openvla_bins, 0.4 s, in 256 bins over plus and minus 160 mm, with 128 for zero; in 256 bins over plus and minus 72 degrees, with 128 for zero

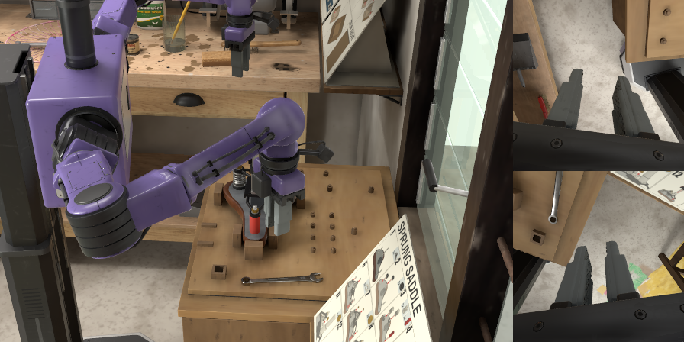R 38 95 1276, -1 85 53, 53 45 -72, 19. L -42 -269 1852, 0 85 52, -33 49 -81, 35. Base. Camera 1793, 1 -85 -53

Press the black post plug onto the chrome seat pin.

128 128 128 128 128 128 51 128 128 129 128 128 128 94 128 128 128
